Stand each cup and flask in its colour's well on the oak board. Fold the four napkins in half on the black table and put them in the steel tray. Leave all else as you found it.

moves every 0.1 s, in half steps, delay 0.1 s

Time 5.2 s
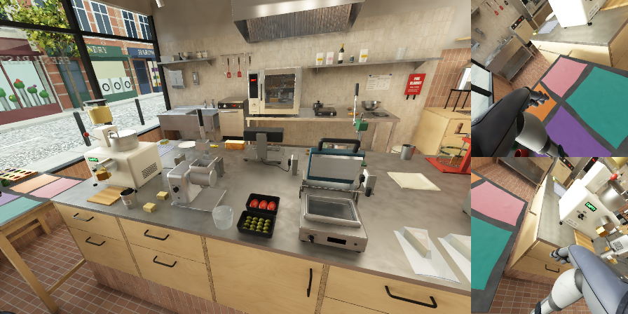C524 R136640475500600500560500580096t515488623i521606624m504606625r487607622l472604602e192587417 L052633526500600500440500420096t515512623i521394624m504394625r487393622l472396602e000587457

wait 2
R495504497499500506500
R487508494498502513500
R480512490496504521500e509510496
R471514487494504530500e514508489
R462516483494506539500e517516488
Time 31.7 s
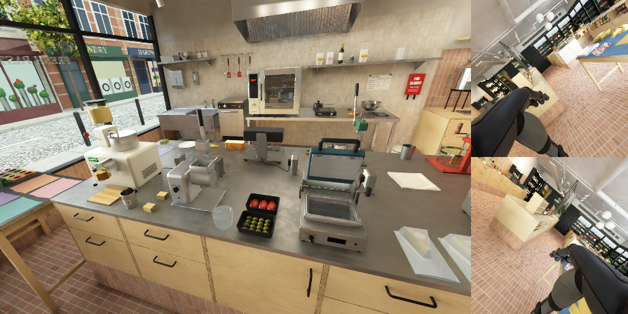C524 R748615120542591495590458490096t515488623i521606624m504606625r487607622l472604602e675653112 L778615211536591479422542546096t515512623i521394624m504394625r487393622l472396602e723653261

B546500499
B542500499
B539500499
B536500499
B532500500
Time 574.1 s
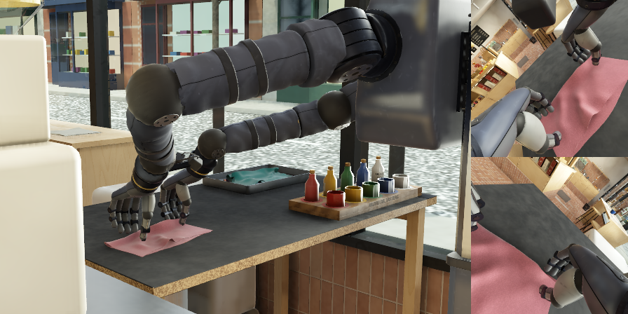C509 R464602630499600502419498559028t515525624i521569625m504569625r487569621l472571610e561536634 L445598590495600506557508418038t515480624i521427625m504427625r488426622l473424609e470517495

R502488500 L472494520494500494500i500499500
R502486500t500497500i500502500m500502500r500503500l500502499 L472498520494500494500i500501500m500499501r500501500
R500486500 L472498520494500494500t500495499i500503499m500501500
R500486500i500501500m500501500r500501500 L474500520494500496500t500499500i500501500m500499500l500501500
R500488500 L476502516494500496500t500496500i500502500m500501500
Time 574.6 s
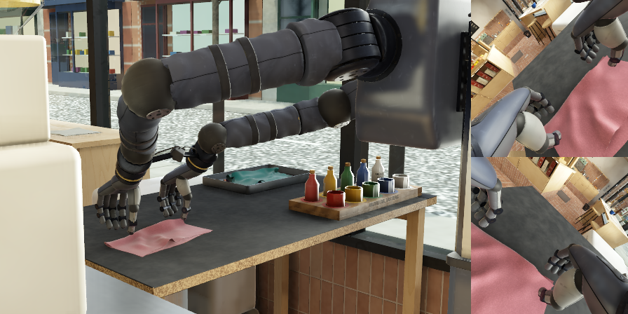C509 R464598630499600502419498558035t515522624i521572625m504572625r487573621l472574609e561535636 L438598595500600500557500418034t515477624i521429625m504427625r488427622l472425609e467516504

R500490500 L480502514496500496500t500502501i500499501
R500494500 L486502510i500499500
R500496500 L492502506498500500500
hold
R502498500
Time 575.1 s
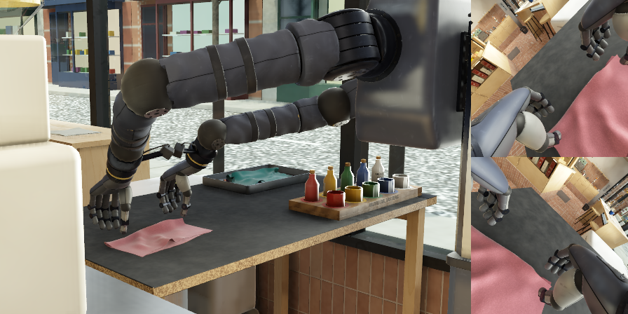C509 R464597630499600502419498559036t515522624i521572625m504572625r487573621l472575609e561534636 L434598597502600497557496418036t515479625i521428625m504428625r488427622l472425609e466516508

Re498494506 L500500500
hold
R500500500
hold
R498504500498498498500
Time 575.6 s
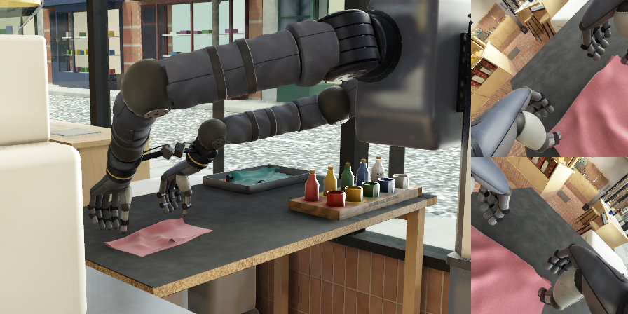C509 R464597630499600502419498559036t515522624i521572625m504572625r487573621l472575609e561534637 L434598597502600497557496418036t515479625i521428625m504428625r488427622l472425609e466516508

R498510502496498498500
R498516502496500498500
R496518502496500496500
R494520500496500496500
R496518500496500496500e488494482
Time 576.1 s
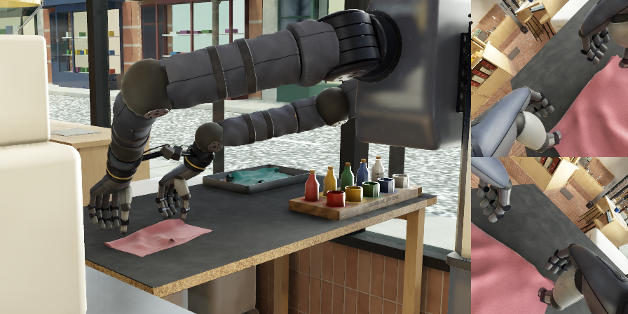C509 R463601630502600498419503558036t515522624i521572625m504572625r487573621l472575609e559534633 L434598597502600497557496418036t515479625i521428625m504428625r488427622l472425609e466516508

R496516502496500496500e488488484
R496512502e488490486
R498508502e494498490
R498502500500500500500r500497500l501498500e498500494
R502502500t501504500i500498500m500499500
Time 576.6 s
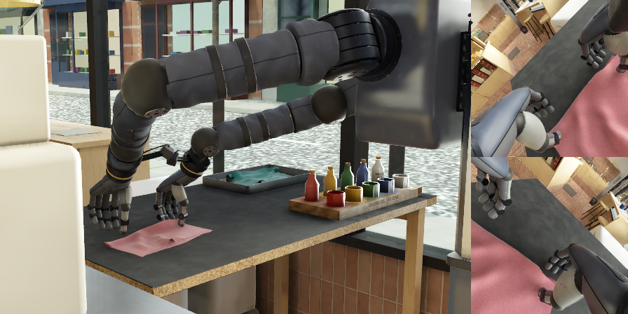C509 R462604630504600496419506558036t515522624i521572625m504572625r487572621l472574609e557532630 L434598597502600497557496418036t515479625i521428625m504428625r488427622l472425609e466516508

Rt500502500m500498500
Rt501503500m500499500
R500500500t500499500r500499500l500499500
Rt500503500i500498500m500499500r500498500l500497500
R500500498t500502500i500497500m500496500
R502500498t500503500i500499500m500499500
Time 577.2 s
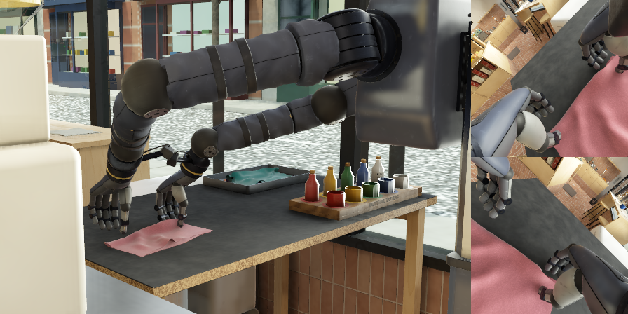C509 R462604630504600496419506558028t515526624i521569625m504570625r487569621l473570609e557533630 L434598597502600497557496418036t515479625i521428625m504428625r488427622l472425609e466516508

Rt500507499i500496500m500498500
Rt500501500i500499500
R500498500t500504499i500497499m500498499r500494500l500495500
Rt500498501i500499500m501500500l500494500
Rt500503500i500497500m500499500
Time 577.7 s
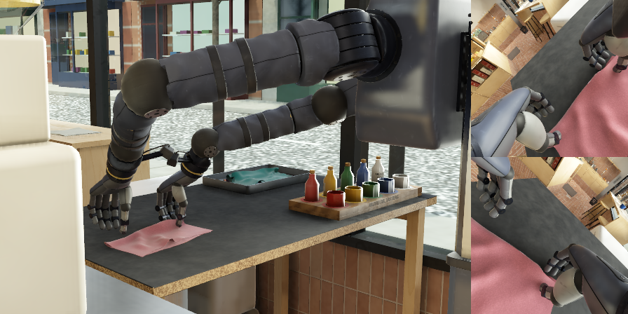C509 R462604630504600496419506558021t515530624i521565625m504567625r487564621l473566609e558533630 L434598597502600497557496418036t515479625i521428625m504428625r488427622l472425609e466516508

Rt501507498i500496499m500499500
Rt500499500i500501500m499500500
Rt500502500i500499500m500499500r500499500l500499500
R502500498t499498502i500499501m500497501r500501500l500501500
Rm500496501r500501500
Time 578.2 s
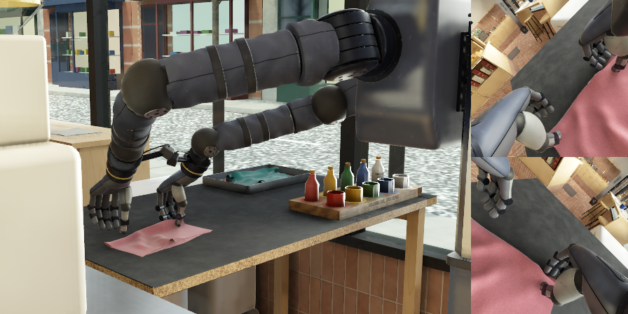C509 R462604630504600496419506558017t515533624i521563625m504566625r487562621l473564609e558533630 L434598597502600497557496418036t515479625i521428625m504428625r488427622l472425609e466516508

Rt499500500i500500501m500499500r500498500l500498500
Rt500507498i500496499m500498499r500495500l500495500
Rt501511497i500494498m500497499r500495500
hold
hold
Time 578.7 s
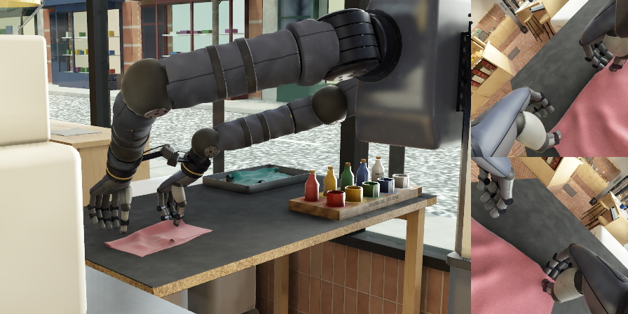C509 R462604630504600496419506558003t516541622i521557624m504561625r487558621l472560609e558533630 L434598597502600497557496418036t515479625i521428625m504428625r488427622l472425609e466516508

Rr500499500l500499500
Rt500502500i500499500
hold
Ri500498500m500499500r500499500l500499500
Rt500502499
Rm500498500r500498500l500499500
Rt500503499i500497499l500499500
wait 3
R500494498l500499500
R502488498
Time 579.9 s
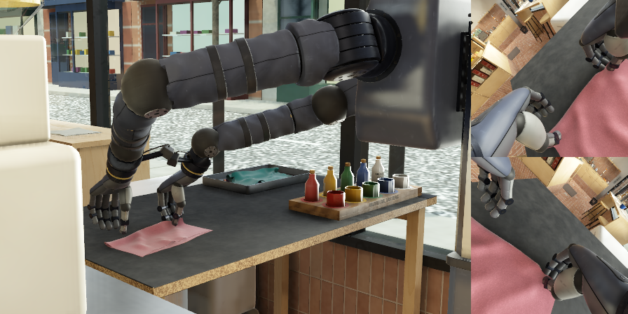C509 R462604630504600496419506558000t516543622i521556624m504559625r487555621l472557609e558533630 L434598597502600497557496418036t515479625i521428625m504428625r488427622l472425609e466516508

R504482500
R504482500
R504482500
R504482498
R504480498
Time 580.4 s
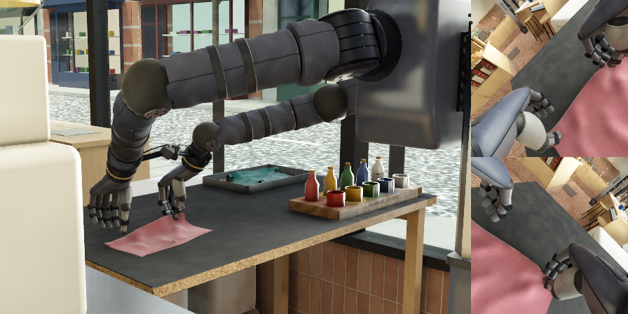C509 R463599629504600496419506558000t515543622i521556624m504559625r487555621l472556609e559531634 L434598597502600497557496418036t515479625i521428625m504428625r488427622l472425609e466516508

R506482498
R506482498
R506482496
R506480496
R508480494
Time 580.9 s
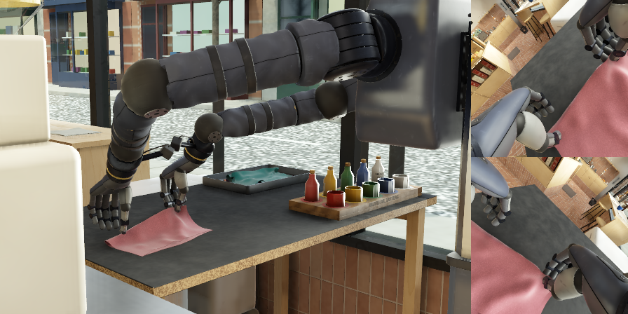C509 R465594628504600496419506558000t515543622i521556624m504559625r487555621l472556609e560530638 L434598597502600497557496418036t515479625i521428625m504428625r488427622l472425609e466516508

R510480492502500502500
R512480492
R512480492502500502500
R512480490502500502500
R512480488502500502500e506488516
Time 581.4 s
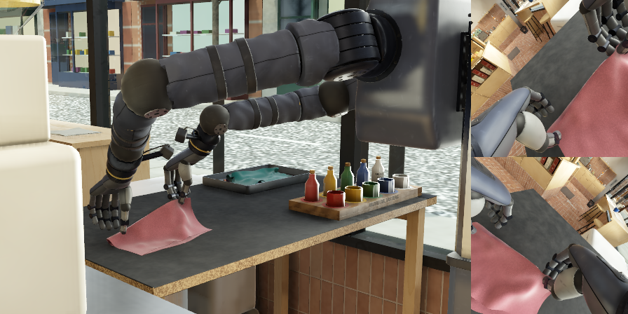C509 R467589626502600498419503558000t515543622i521556624m504559625r487555621l472556609e562529642 L434598597502600497557496418036t515479625i521428625m504428625r488427622l472425609e466516508

R512480490502500502500
R512482492
R510484492502500500500
R508488494502500502500
R504492496
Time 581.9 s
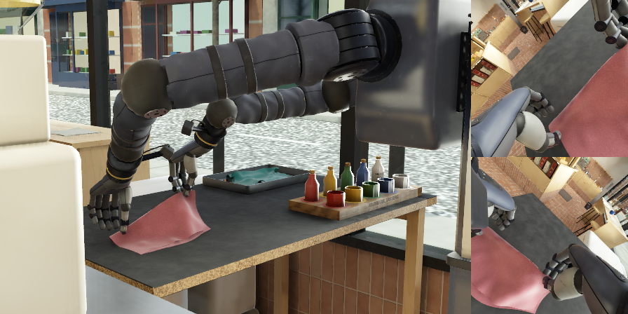C509 R470584624501600500419501558000t515543622i521556624m504559625r487555621l472556609e563527645 L434598597502600497557496418036t515479625i521428625m504428625r488427622l472425609e466516508

R502496500
hold
hold
hold
L502502500500500498500
L502506502498500496500
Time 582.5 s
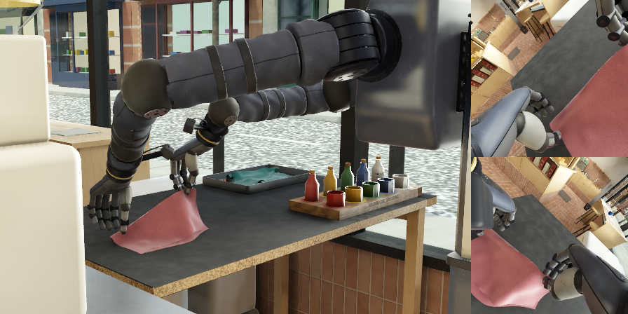C509 R471583624500600500419500558000t515543622i521556624m504559625r487555621l472556609e564527645 L434598597502600497557496418036t515479625i521428625m504428625r488427622l472425609e466516508

L504510506496500494500
L506510512494500494500
L508512514492500494500
L508512512494500494500
L508512512494500496500
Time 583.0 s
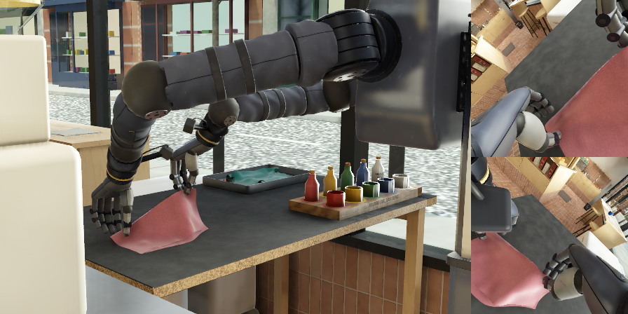C509 R471583624500600500419500558000t515543622i521556624m504559625r487555621l472556609e563527645 L436601599508599492557489418036t515479625i521428625m504428625r488427622l472425609e466517514

L506512508494500496500e498500524
L504510508
L500506504498500498500t500497500i500502500m500503500r500503500l500502500
L504504500t500495499m500501500
Lt500496500i500502500m500503500r500503500l500503500
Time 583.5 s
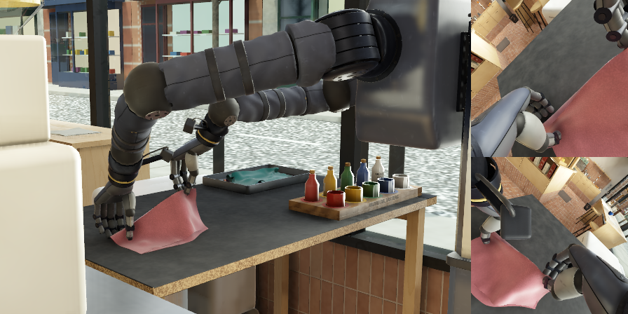C509 R471583624500600500419500558000t515543622i521556624m504559625r487555621l472556609e563527645 L437604601511599488556484419033t515477625i521429625m504429625r488429622l472426609e466517517

L502500498t500498500m500501500r500505500l500506500
L502500498t500494499i500502500m500502500
L502500498t500497500i500504500m500505500
L502500498i500504500
Li500501500m501500500r500503500l500503500
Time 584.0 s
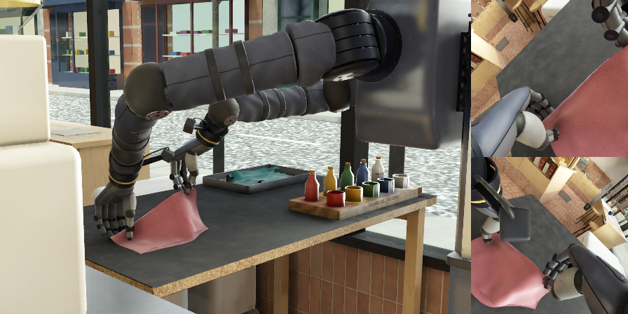C509 R471583624500600500419500558000t515543622i521556624m504559625r487555621l472556609e563527645 L438604601511599489556484419023t515471624i521433625m504433625r488434622l472432609e466517517

Lt500494499i500502500m500501500r500504500l500504500
Lt499500500i500499500r500504500
L502498500t500497499i500502500r500503500l500502500
L502498498t501493498i500504499m500503499r500502500l500502500
Lt501492498i500505499
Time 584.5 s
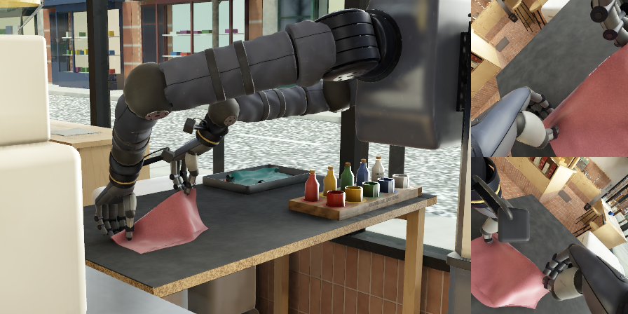C509 R471583624500600500419500558000t515543622i521556624m504559625r487555621l472556609e564527645 L438604601511599488556484419019t515469624i521435625m504435625r488439622l472437609e466517517

Li500504499m500503499r500501500
L502500498t500497500r500501500l500501500
Lt500498500r500501500
Lt500498500i500502500m500501500r500502500l500502500
Lt500498499m500502500
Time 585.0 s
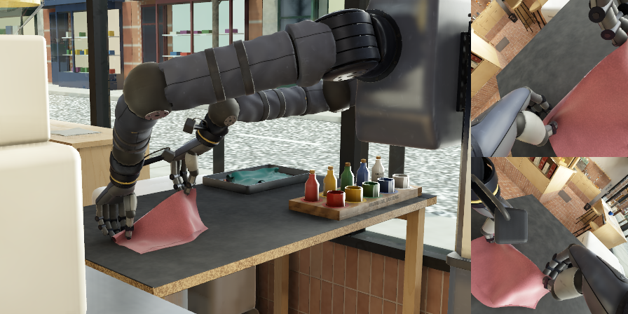C509 R471583624500600500419500558000t515543622i521556624m504559625r487555621l472556609e564527645 L438604600511599489556484419006t516460622i521440624m504439624r488441622l472439609e466517516

Li500502500r500502500
Lt500498500m500502500l501502500
hold
Li500501500r500501500
Lt500498500i500502500m500501500r500502500l500501500
Lt500498499m500502500l500501500
Lt500495498i500504499m500503500r500502500l500502500
Lt500494498
hold
Lm500502499r500501500
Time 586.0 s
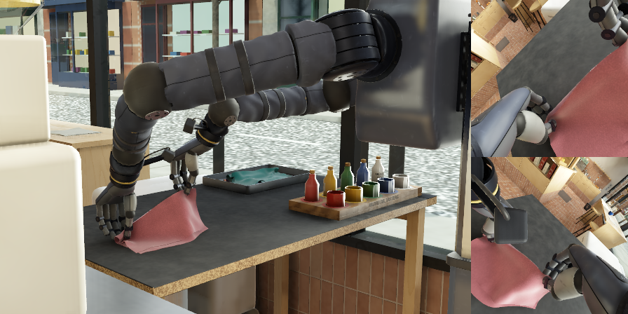C509 R471583624500600500419500558000t515543622i521556624m504559625r487555621l472556609e564527645 L438604600511599489556484419000t516457622i521442625m504443625r488445622l473444609e466517516

L500496500i499505499l500501500
L500492496
L498488494
L498484492t501494498m500502499r500501500
L498482492
L498482492
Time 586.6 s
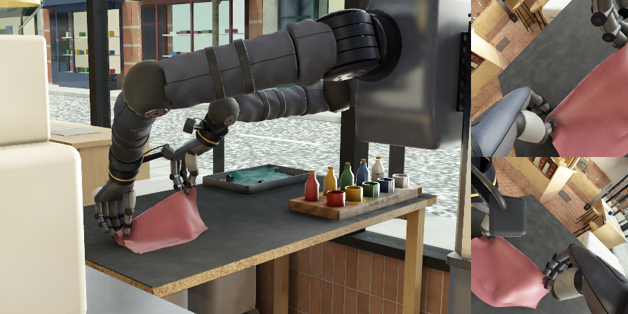C509 R471583624500600500419500558000t515543622i521556624m504559625r487555621l472556609e564527645 L438601599511599489556484419000t515457622i520442625m504444624r488447622l473445609e466516514

L498484492
L498484492
L498482492
L498482492
L500482492
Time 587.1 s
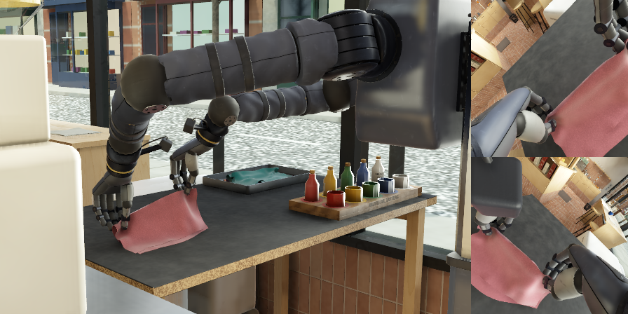C509 R471583624500600500419500558000t515543622i521556624m504559625r487555621l472556609e564527645 L437596596511599489556484419000t516457622i520442625m504444624r488447622l473445609e466514511

L502482492502500502500
L502480492504498504500
L504478492504500504500
L506478490504500504500
L504480490506500504500
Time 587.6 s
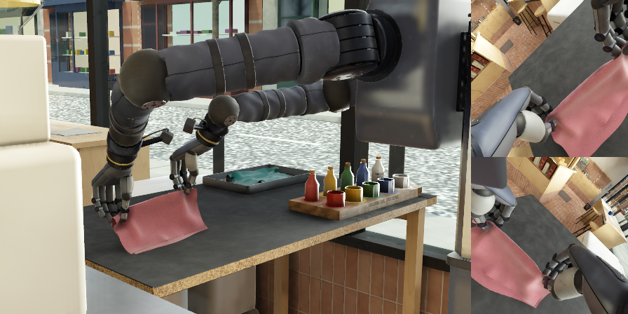C509 R471583624500600500419500558000t515543622i521556624m504559625r487555621l472556609e564527645 L438591594508599491557488418000t516457622i520442625m504444624r488447622l473445609e466511505

L506480492506500504500
L506480490504500504500
L504480492504500504500
L504482494504500504500
L504486496
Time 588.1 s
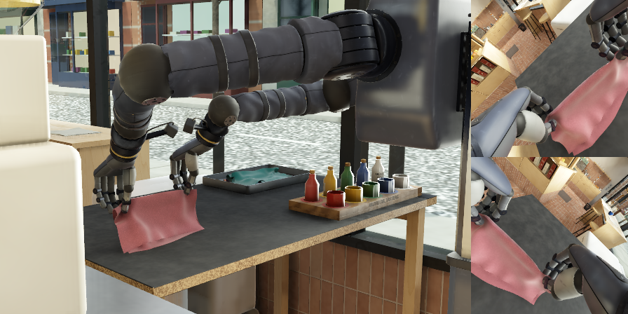C509 R471583624500600500419500558000t515543622i521556624m504559625r487555621l472556609e564527645 L439586592504600496557494418000t516457622i520442625m504444624r488447622l473445609e467510499

L502490496502500502500
L502494496
hold
hold
hold
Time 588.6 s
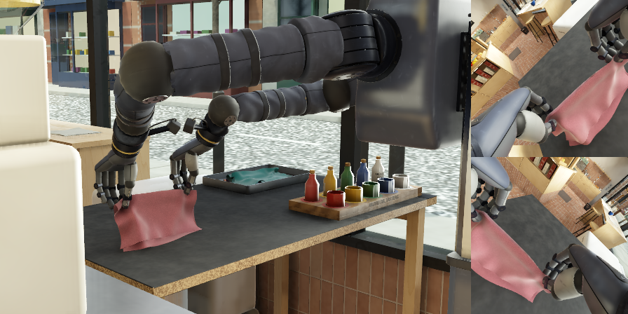C509 R471583624500600500419500558000t515543622i521556624m504559625r487555621l472556609e563527645 L439584591503600497557496418000t516457622i520442625m504444624r488447622l473445609e468509498

R504494500 L502494502
R506488502 L506488502
R508484504 L510482502e500490496
R510480504 L512478502e500486494
R512474502500498500500 L512474502500498500500
R514472504 L514472504
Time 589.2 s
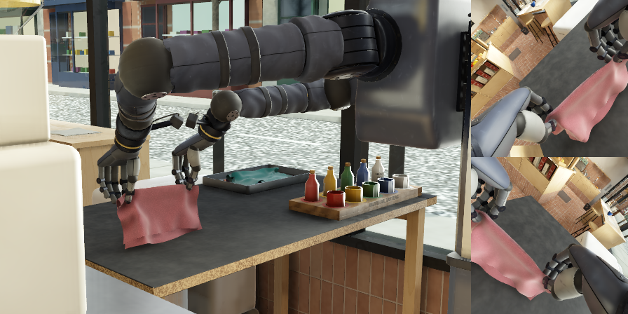C509 R472579624500600500418500558000t515543622i521556624m504559625r487555621l472556609e565525648 L441579592503600497557496418000t516457622i520442625m504444624r488447622l473445609e468507497

R514472506 L516470504
R516470508500498500500 L518470506
R518472510 L518472508500498500500
R520476512500498500500 L522476510
R522480518500498500500 L526480516500498500500
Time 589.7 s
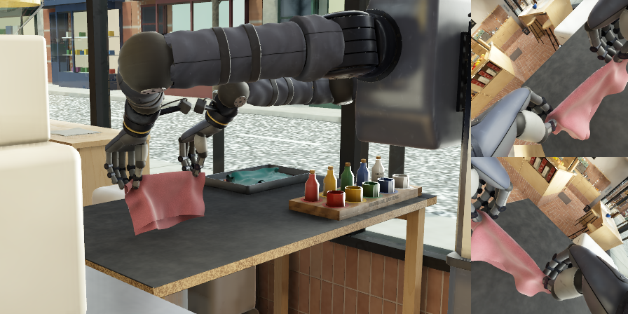C509 R477571626500600500417500556000t515543622i521556624m504559625r487555621l472556609e568522654 L446572593503600497558496419000t516457622i520442625m504444624r488447622l473445609e468505496

R526484524500496500500 L530482520500496500500
R530488530500494498500e530486534 L534488526500494500500
R532492536500494498500 L538492530500494500500
R532496538500494500500 L540494532500494500500
R534496538500494500500 L540496532500494500500e492498536
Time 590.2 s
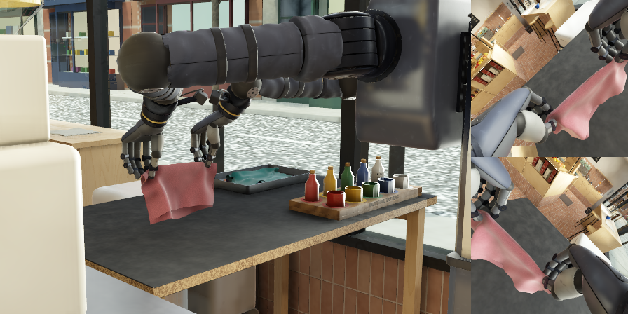C509 R484568634500600501415500553000t515543622i521556624m504559625r487555621l472556609e577520663 L455568600503600498562497422000t516457622i520442625m504444624r488447622l473445609e466506503

R534496538500494500500 L542496532500496500500
R534494538498494500500 L542496532500496500500
R534496536498494500500 L542496532500494500500
R534496538500494500500 L540496532500494500500
R534496538 L540496532500494500500
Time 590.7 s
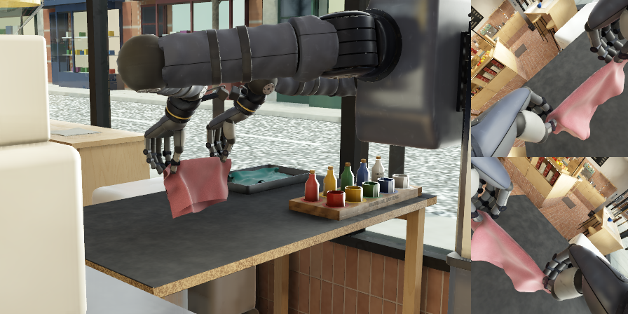C509 R494567645500600500412500548000t515543622i521556624m504559625r487555621l472556609e589520671 L466567609503600498566497425000t516457622i520442625m504444624r488447622l473445609e464507514

R534496538500496500500 L542496532500494500500
R534496536500494500500e542488522 L542494530500494500500e500498548
R532496536500494498500 L540494530500496500500
R528496534500494500500 L536496528500496500500
R526496530500496500500 L532498526500496500500
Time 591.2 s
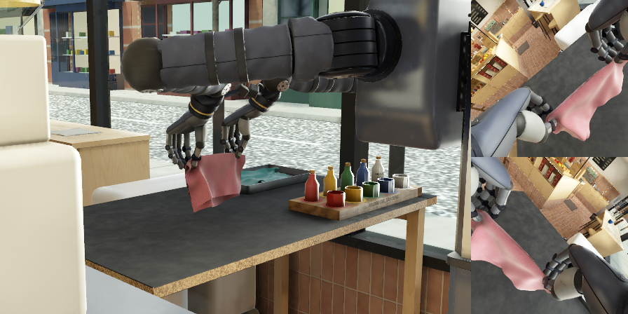C509 R503566655500600500410500543000t515543622i521556624m504559625r487555621l472556609e601518676 L477566618503600498570497429000t516457622i520442625m504444624r488447622l473445609e464507527

R524496524500496500500 L526496522500496500500
R520496522 L524496518500496500500
R516498518500498500500 L522498516
R514498514500498500500 L516498514500498500500
R510498510 L510498510
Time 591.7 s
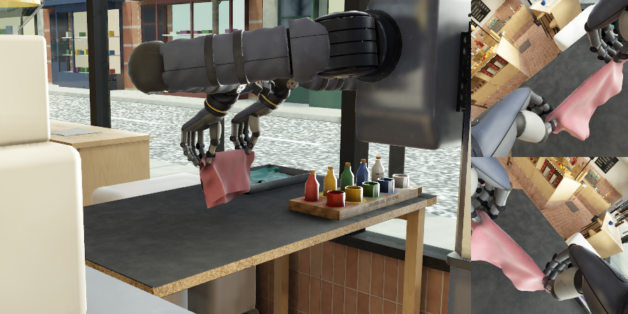C509 R508565661500600500409500540000t515543622i521556624m504559625r487555621l472556609e608517679 L484565623503600498572497431000t516457622i520442625m504444624r488447622l473445609e465509535

R506498508500498500500 L508500506
R502500504 L504500502
hold
R500500500
hold
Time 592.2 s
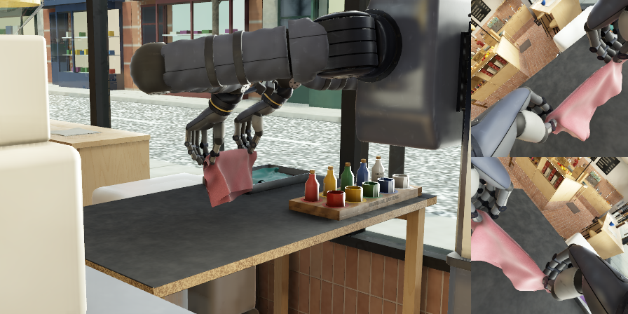C509 R509565663500600500408500539000t515543622i521556624m504559625r487555621l472556609e609517679 L485565625503600498573497431000t516457622i520442625m504444624r488447622l473445609e465509536

hold
hold
B503500498
B512500492
B524500483
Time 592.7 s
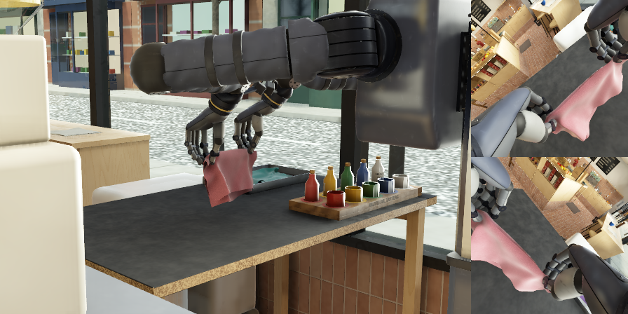C509 R509564663499600500408499540000t515543622i521556624m504559625r487555621l472556609e608517680 L485565625503600498572497431000t516457622i520442625m504444624r488447622l473445609e464509538

B536499474
R496506510 L496506510 B546498467
B553498464
B558498462
B560498460
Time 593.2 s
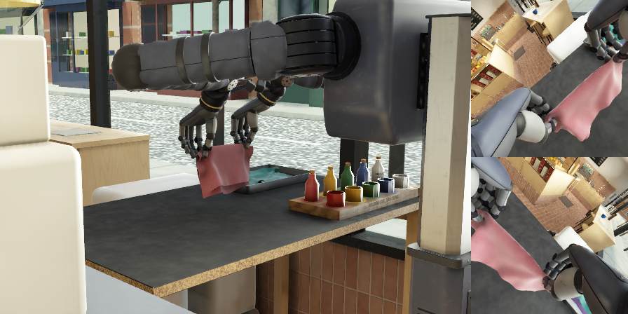C509 R507565691500600500413500549000t515543622i521556624m504559625r487555621l472556609e608517698 L478565656503600498564497424000t516457622i520442625m504444624r488447622l473445609e447509574

B560497460
B558498462
B553498467
B545498471
B535499476
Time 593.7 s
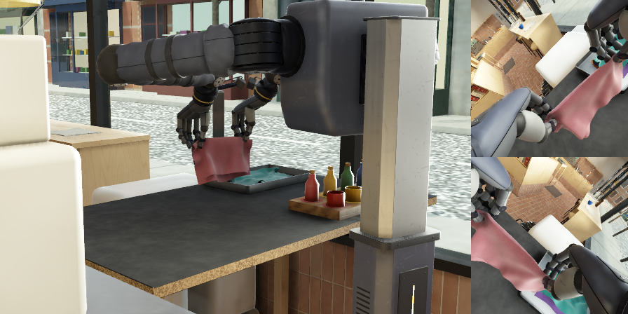C509 R508565727500600500421500562000t515543622i521556624m504559625r487555621l472556609e609517718 L475565696502600497553496415000t516457622i520442625m504444624r488447622l473445609e432509619

B524499485
B513499493
hold
hold
R500498496
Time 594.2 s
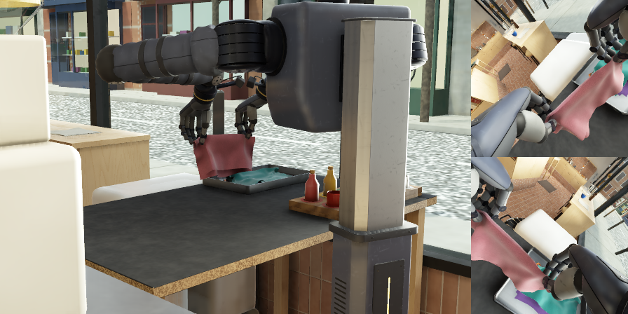C509 R509565737500600500424500565000t515543622i521556624m504559625r487555621l472556609e609517722 L475565707502600497549497413000t516457622i520442625m504444624r488447622l473445609e430509628

hold
hold
hold
hold
hold
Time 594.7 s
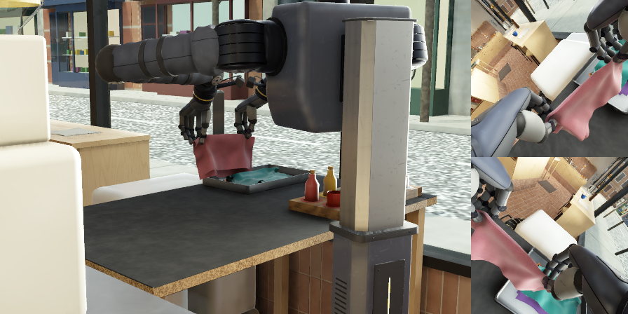C509 R509565736500600500424500565000t515543622i521556624m504559625r487555621l472556609e609517722 L475565707502600497549497413000t516457622i520442625m504444624r488447622l473445609e430509628

B500500500
hold
hold
hold
hold
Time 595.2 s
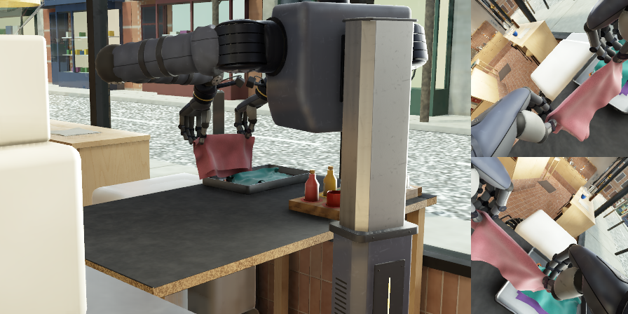C509 R509565736500600500424500565000t515543622i521556624m504559625r487555621l472556609e609517722 L475565707502600497549497413000t516457622i520442625m504444624r488447622l473445609e430509628

hold
hold
hold
hold
hold
